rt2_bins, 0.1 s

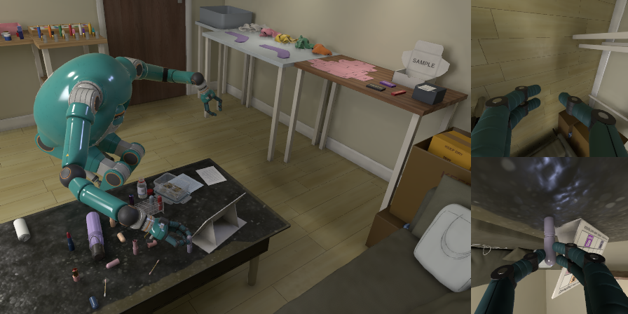R 632 -564 477, 83 22 -52, -26 97 -1, 12, tips 0 -14 145, 12 13 146, -12 17 147. L 560 414 575, 47 19 -86, 67 56 48, 27, tips 0 23 145, 12 -21 146, -12 -21 146. Base. Camera 895 -1522 1438, -9 85 -51, 99 14 6

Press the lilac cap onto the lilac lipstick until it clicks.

0 128 128 128 128 128 128 227 128 126 128 128 130 128 128 130 128 128 128 128 128 128 128 199 128 128 128 128 128 128 128 128 128 128 128 128
